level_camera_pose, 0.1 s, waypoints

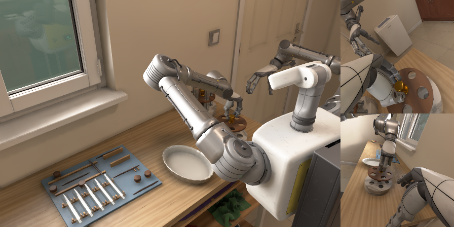R 460 774 1408, -12 93 -35, -97 -18 -16, 104, tips 9 -10 133, 25 112 135, 6 113 135, -11 113 131. L 289 812 1250, 0 100 -1, -85 -1 -53, 30, tips 14 -25 134, 25 -71 135, 6 -71 135, -11 -46 60. Base. Camera 1799, 0 54 84, 100 1 0
R615694602488593465403482484104t500500500i500500500m500500500r500500500 L572703562500600499415499447030t500500500i500500500m500500500r500500500 B500500500

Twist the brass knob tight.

R615694602489593465403482484104 L572703562500600499463499407030t500498500i500498500m500498500r500503509
